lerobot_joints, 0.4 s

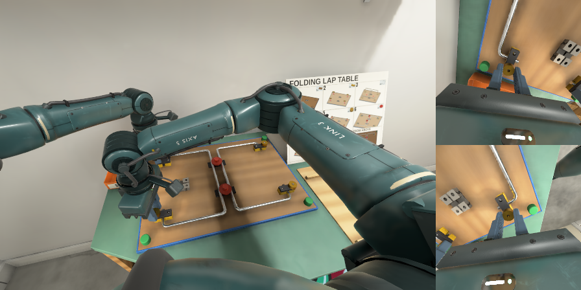R joints 89 5 -97 98 -91 83 -156, 362 59 56, -1 0 -100, -93 36 1, 22. L joints 93 8 -106 60 101 -78 144, 562 40 56, 0 -1 -100, -100 -6 0, 23. Torso joints 333. Base. Head -19 41. Camera 109 -27 469, 71 -24 -66, -32 -95 0
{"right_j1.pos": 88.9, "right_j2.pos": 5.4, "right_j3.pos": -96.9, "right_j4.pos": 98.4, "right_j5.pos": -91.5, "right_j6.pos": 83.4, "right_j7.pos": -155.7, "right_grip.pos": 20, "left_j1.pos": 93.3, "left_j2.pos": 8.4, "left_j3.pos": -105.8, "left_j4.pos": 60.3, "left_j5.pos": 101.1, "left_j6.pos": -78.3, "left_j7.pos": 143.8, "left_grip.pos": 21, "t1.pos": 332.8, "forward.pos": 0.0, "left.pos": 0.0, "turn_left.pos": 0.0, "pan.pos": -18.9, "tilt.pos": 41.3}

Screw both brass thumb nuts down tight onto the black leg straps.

{"right_j1.pos": 88.5, "right_j2.pos": 5.4, "right_j3.pos": -97.0, "right_j4.pos": 98.5, "right_j5.pos": -91.9, "right_j6.pos": 83.3, "right_j7.pos": -141.6, "right_grip.pos": 14, "left_j1.pos": 92.5, "left_j2.pos": 8.6, "left_j3.pos": -104.6, "left_j4.pos": 60.3, "left_j5.pos": 99.7, "left_j6.pos": -78.6, "left_j7.pos": 130.0, "left_grip.pos": 14, "t1.pos": 332.8, "forward.pos": 0.0, "left.pos": 0.1, "turn_left.pos": 0.0, "pan.pos": -18.9, "tilt.pos": 41.3}
